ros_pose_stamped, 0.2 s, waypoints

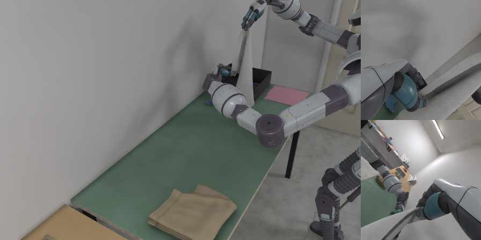R 684 42 1417, 36 36 -86, -2 93 38, 0, tips 23 52 154, 30 70 156, 7 62 154. L 731 106 1167, -45 -87 -20, -89 46 0, 36, tips 21 -30 153, 30 -86 155, 6 -86 155. Base. Camera 35 1725 1905, 47 -71 -52, -84 -54 -2
right_pose: {position: {x: 0.6839, y: 0.0421, z: 1.4173}, orientation: {x: 0.025, y: 0.964, z: 0.192, w: 0.183}}
right_gripper: {position: 0.0000}
right_thumb: {thumb_x: 0.0234, thumb_y: 0.0518, thumb_z: 0.1544}
right_index: {index_x: 0.0301, index_y: 0.0696, index_z: 0.1560}
right_middle: {middle_x: 0.0075, middle_y: 0.0623, middle_z: 0.1543}
left_pose: {position: {x: 0.7314, y: 0.1059, z: 1.1675}, orientation: {x: 0.401, y: -0.664, z: 0.329, w: 0.539}}
left_gripper: {position: 0.0358}
left_thumb: {thumb_x: 0.0212, thumb_y: -0.0302, thumb_z: 0.1530}
left_index: {index_x: 0.0295, index_y: -0.0863, index_z: 0.1546}
left_middle: {middle_x: 0.0060, middle_y: -0.0864, middle_z: 0.1548}
base: {forward: 0.0000, left: 0.0000, turn_left: 0.000}

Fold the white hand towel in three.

right_pose: {position: {x: 0.6835, y: 0.0428, z: 1.4177}, orientation: {x: 0.025, y: 0.964, z: 0.189, w: 0.183}}
right_gripper: {position: 0.0004}
right_thumb: {thumb_x: 0.0258, thumb_y: 0.0914, thumb_z: 0.1350}
right_index: {index_x: 0.0286, index_y: 0.0408, index_z: 0.1430}
right_middle: {middle_x: 0.0072, middle_y: 0.0503, middle_z: 0.1478}
left_pose: {position: {x: 0.7303, y: 0.1021, z: 1.1673}, orientation: {x: 0.401, y: -0.663, z: 0.330, w: 0.539}}
left_gripper: {position: 0.0360}
left_thumb: {thumb_x: 0.0218, thumb_y: -0.0304, thumb_z: 0.1536}
left_index: {index_x: 0.0295, index_y: -0.0864, index_z: 0.1547}
left_middle: {middle_x: 0.0060, middle_y: -0.0860, middle_z: 0.1543}
base: {forward: -0.0001, left: 0.0002, turn_left: 0.000}
